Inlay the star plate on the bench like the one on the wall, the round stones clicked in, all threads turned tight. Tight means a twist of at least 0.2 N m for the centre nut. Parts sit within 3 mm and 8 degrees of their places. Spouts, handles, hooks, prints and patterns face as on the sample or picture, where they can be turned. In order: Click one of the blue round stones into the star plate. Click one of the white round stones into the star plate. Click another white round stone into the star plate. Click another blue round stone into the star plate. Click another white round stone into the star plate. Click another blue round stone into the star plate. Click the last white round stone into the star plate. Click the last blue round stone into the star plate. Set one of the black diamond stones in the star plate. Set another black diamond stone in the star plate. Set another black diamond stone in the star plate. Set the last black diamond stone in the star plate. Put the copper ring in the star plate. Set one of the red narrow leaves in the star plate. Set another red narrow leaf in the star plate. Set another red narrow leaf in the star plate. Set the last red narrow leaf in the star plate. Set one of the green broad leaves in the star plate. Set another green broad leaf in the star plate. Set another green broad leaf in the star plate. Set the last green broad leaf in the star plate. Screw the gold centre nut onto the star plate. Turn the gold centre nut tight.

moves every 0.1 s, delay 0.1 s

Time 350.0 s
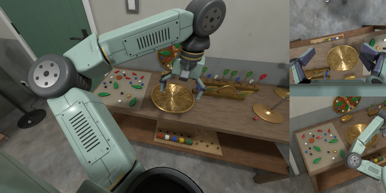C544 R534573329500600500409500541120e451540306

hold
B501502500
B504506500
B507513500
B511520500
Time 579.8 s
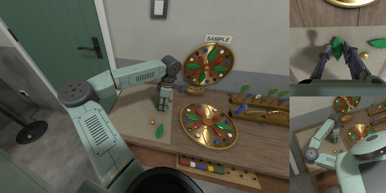C544 R525619356500600499478499402034e445563313

R522498482500483500500
R522499482500482500500
R523500482500481500500
R522500483500482500500
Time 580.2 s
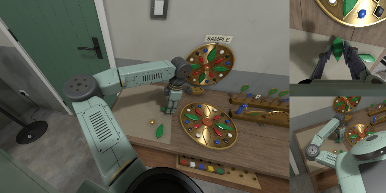C544 R535618348500600500505500400034e451558316

R523500482500482499500
R522499482500482499500
R523499482500481500500
R523500482499481500500
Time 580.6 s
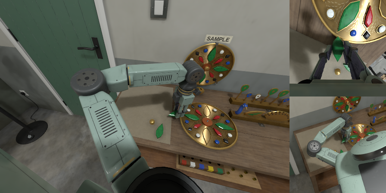C544 R543618341500600500528500404034e455556319

R523500482499481500500
R523500482500482499500
R523499482500482499500
R522499482500482500500
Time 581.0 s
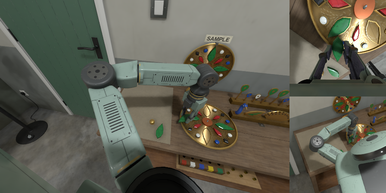C544 R554618333500600500556500417034e465551323

R522500482500481500500
R523500482500481500500e522495508
R523500482500481500500e522503510
R521500484500483500500e520510511
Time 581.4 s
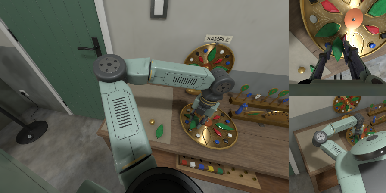C544 R563618326500600500576500435034e475548326

R520501485500484499500e519506508
R518501486500486499500e518499505
R515503488500488500500e516497504
R511503491500491500500e513498503
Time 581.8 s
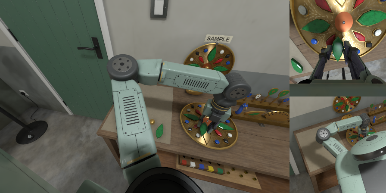C544 R571618319500600500589500454034e482549329

R508504494499493500500e509499502
R506503496500495499500
R504502497500497500500
R502502498
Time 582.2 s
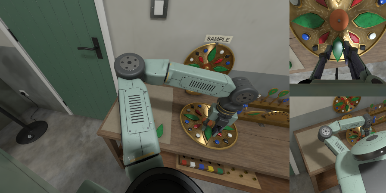C544 R575620317501600500593499462034e486549329

hold
hold
hold
hold
hold
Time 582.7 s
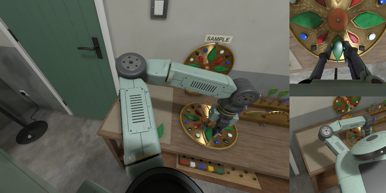C544 R575620317500600500593500463034e486549329

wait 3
R500502500500499500500
R500504499
R500506499
R500505499
R499505500
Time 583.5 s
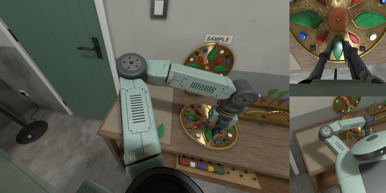C544 R575622316500600500593500463034e486550330

R499504500
R500504500
R500503500
R500503500
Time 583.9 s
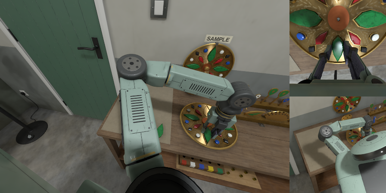C544 R575624316500600500593500463034e486550330

R500502500
hold
hold
R500501500500500500510
R500501500500500500505
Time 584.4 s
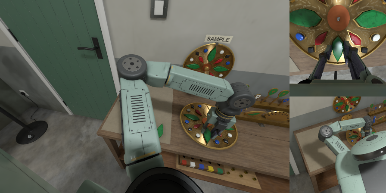C544 R575625316500600500593500463034e486551330

hold
hold
R500499500
R500497500
